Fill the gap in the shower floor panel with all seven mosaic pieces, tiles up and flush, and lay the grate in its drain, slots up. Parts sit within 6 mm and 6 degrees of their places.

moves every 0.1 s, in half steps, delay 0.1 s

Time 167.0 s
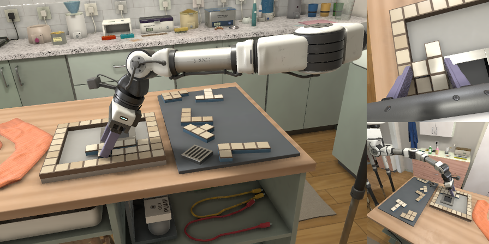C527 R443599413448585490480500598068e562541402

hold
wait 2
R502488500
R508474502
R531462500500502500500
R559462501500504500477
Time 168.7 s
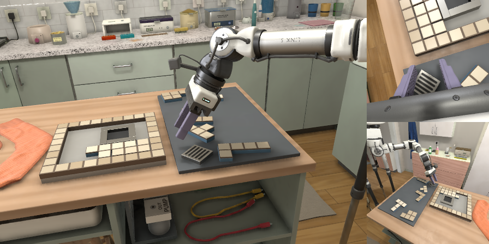C527 R492590412448586496492500600044e600529368

R608504501501510496500
R606506503501508496500
R591516502500506498500
R571526502500506498500
R543532500
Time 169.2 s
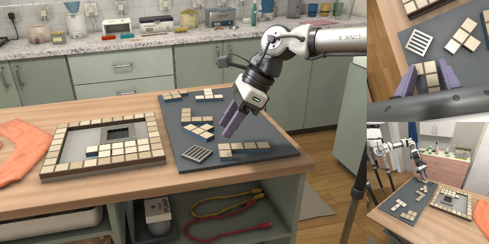C527 R519591412449586499499501600044e621528360

R518528502
R504518501
hold
hold
hold
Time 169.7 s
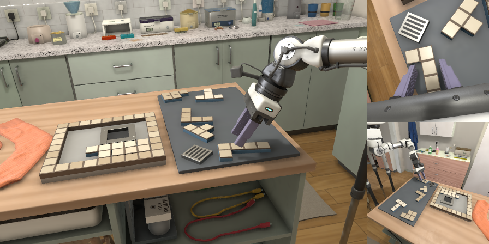C527 R524597412450587500501500600044e626531359

R500506500
R500512500
R500516500
R500516500500500502500
R500516500
R500514500
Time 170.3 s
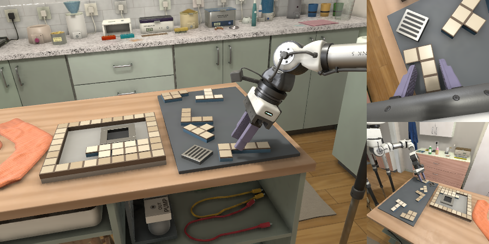C527 R524600412450587500501500600044e626533359

hold
hold
hold
R502500500500500500460
R500500500500500500460
R500500500500500500460
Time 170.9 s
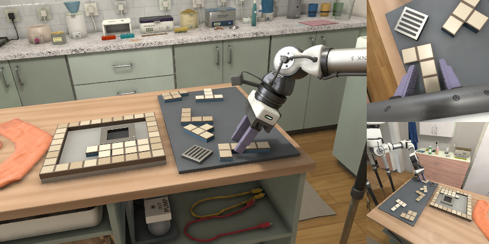C527 R524602412450586500501500600044e626534359

hold
R500500500500500500467
hold
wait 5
R500490500e498486502
R500476500
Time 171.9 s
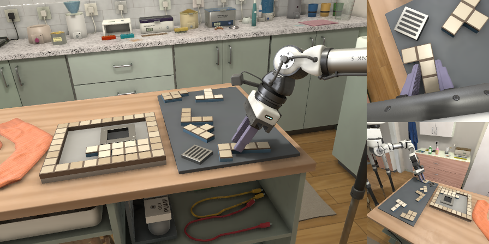C527 R524602412450586500501500600029e626534359

R500458502
R502448500
R500452500
R500466500
R500484500
